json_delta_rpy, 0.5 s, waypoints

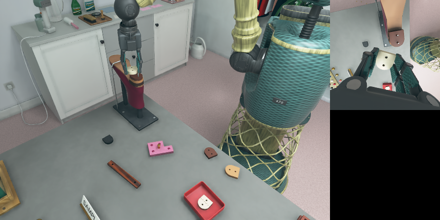R 540 -588 341, 1 -1 -100, -69 72 -1, 43. Camera 1185 -93 804, -67 -35 -65, -47 88 1

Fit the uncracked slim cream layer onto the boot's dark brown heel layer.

{"arm": {"position": {"x": -48.6, "y": -19.5, "z": -11.9}, "rotation": {"roll": -0.1, "pitch": 0.3, "yaw": 20.9}, "grip": 0.30}}
